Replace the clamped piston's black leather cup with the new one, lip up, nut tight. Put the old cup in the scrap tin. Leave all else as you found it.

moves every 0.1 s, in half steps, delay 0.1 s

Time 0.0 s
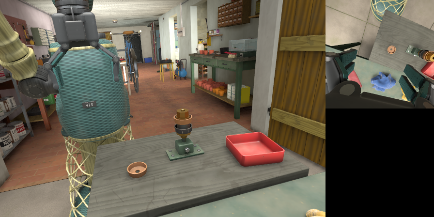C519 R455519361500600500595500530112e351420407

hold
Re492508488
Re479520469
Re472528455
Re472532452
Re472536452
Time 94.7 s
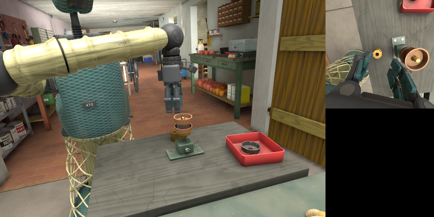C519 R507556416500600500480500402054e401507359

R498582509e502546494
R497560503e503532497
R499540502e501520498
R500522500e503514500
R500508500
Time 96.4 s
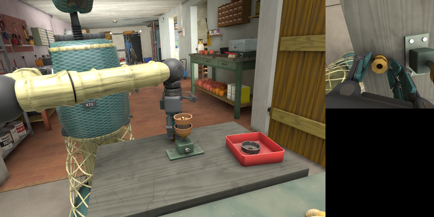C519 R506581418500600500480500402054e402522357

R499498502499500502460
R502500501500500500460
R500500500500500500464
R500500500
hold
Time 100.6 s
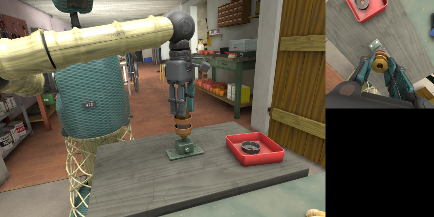C519 R512549393500600500430500429035e398504358

R499504502498606499500e495478503
R499504502500606500500e495478503
R499504502500606500500e493474505
R499504502498606499500e495472506
R499504502498608499500e495474506
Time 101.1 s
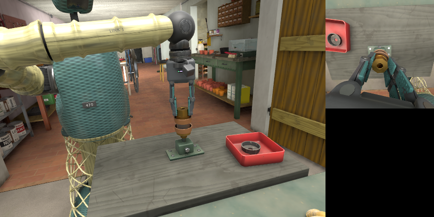C519 R512549393500600500402500519035e397498359

R499504502498608499500e495472506
R499504502498606499500e493468508
R499504502498608499500e495466509
R499504502497608500500e495466512
R497504503497608500500
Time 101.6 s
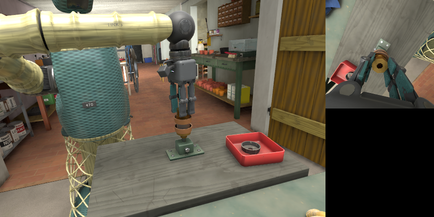C519 R512549393500600501463499593035e396490361

R497504503497606500500e498462514
R497504503499606502500
R497504503499606502500e500458518
R497504503499608502500e500462518
R497504503499608502500e503460521
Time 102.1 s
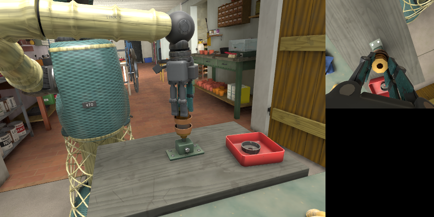C519 R512549393501600501557499582035e395480365

R497504503499608502500e503456524
R499504504499608502500
R499504504499610502500e505450531
R499504504499612502500e507454532
R499504504500612500500e508452536
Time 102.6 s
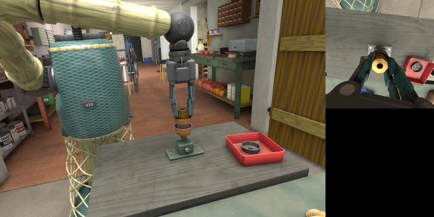C519 R512549393501600500600499494035e395468372

R499504504500612500500e510448540
R499504504500610500500e512448542
R499504504500592500500
R499504504500570500500e510468532
R500504503500542500500
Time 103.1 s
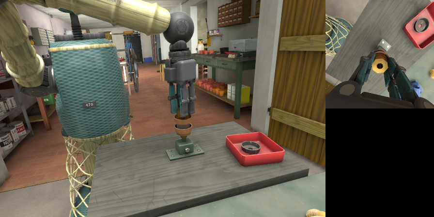C519 R512549393501600500554500416035e397455382

hold
hold
R500504503500500500519
hold
R500504503
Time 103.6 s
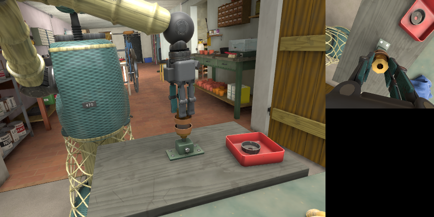C519 R512550393500600500544500410047e398452384

hold
R500498500500498500500
R500498500500464500500e497518482
R500500500500418500500e493540462
R498502499500394500500e491552455
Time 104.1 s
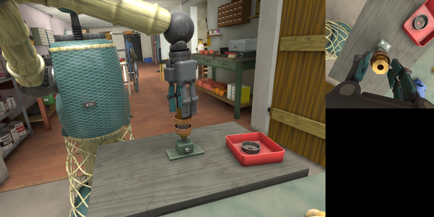C519 R512550393500600500560500420054e398454383

R498500499500390500500e493552459
R500500500499390502500e496552462
R500500500499390502500e497552466
R500500500502392501500e498550469
R500500500502394501500e499546473
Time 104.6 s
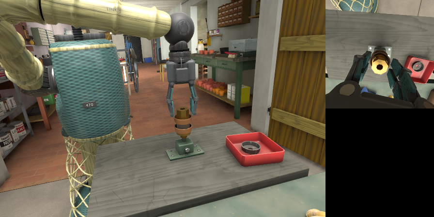C519 R512550393500600500599500511054e396468372

R502500501500394500500e500544476
R502502501500394500500e500542479
R500500500500394500500e501540480
R500500500500394500500e500540482
R500500500500396500500e502540483
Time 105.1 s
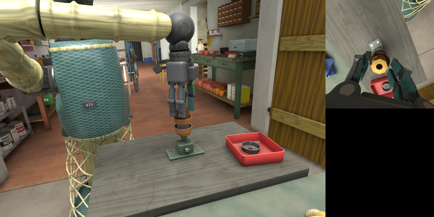C519 R512549393500600500544500590054e395480365

R500500500499396502500e502538486
R500500500500394500500e505534488
R500500500500394500500e502534489
R498500499500396500500e503532490
R500500500500394500500e503534490
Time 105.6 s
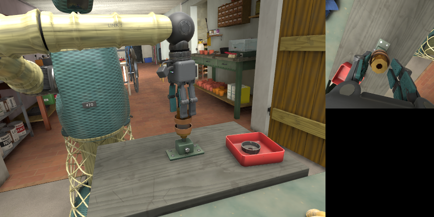C519 R512549393500600500449500586054e396490361

R499500502500394500500e507530492
R502500501500394500500e505528494
R500500500499396502500e505528494
R500498500500396500500
R499500502500394500500e502524494
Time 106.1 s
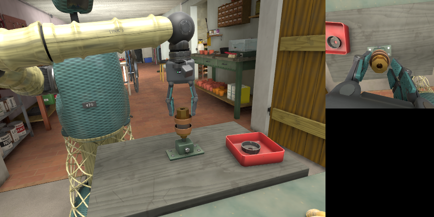C519 R512549393500600500400500504054e397498359

R500500500500396500500e502528494
R500500500500398500500e504526495
R500500500500400500500e505522497
R502500501500400500500e507520498
R502500501500422500500
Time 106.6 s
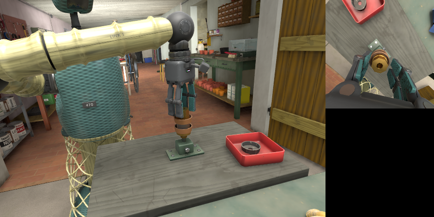C519 R512549393501600500440500420054e397505358

R500500500499456502500
R499498502499482502500e504504501
R499500502500494500500
hold
R500498500500500500460
